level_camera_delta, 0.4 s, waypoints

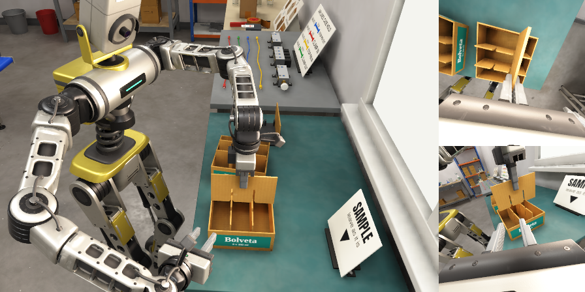R -32 682 538, 38 26 89, 92 0 -40, 32. L 70 664 705, 0 100 0, -6 0 -100, 3. Base. Camera 875, 0 61 79, 100 -1 0

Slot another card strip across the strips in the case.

L500581501500499499497
